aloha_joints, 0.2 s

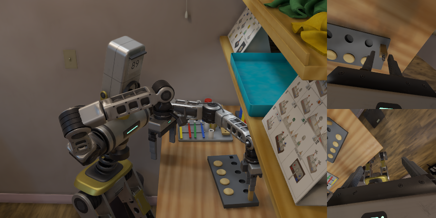R joints 153 33 -119 91 -40 101 -131, 367 -167 1230, 0 0 -100, 0 -100 0, 110. L joints 90 20 -88 54 -91 91 -109, 587 159 939, 1 -1 -100, 60 -80 1, 37. Torso joints 388. Base. Camera 936 -1092 1932, -47 76 -46, 85 52 -1
[1.563, 0.352, -1.533, 0.949, -1.595, 1.584, -1.898, 0.34, 2.671, 0.582, -2.071, 1.594, -0.701, 1.767, -2.278, 1.00, 0.388, 0.000, 0.000, 0.000]

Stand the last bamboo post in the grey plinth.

[1.600, 0.408, -1.539, 1.074, -1.567, 1.609, -1.797, 0.34, 2.672, 0.582, -2.071, 1.593, -0.701, 1.768, -2.278, 1.00, 0.388, 0.000, 0.000, 0.000]
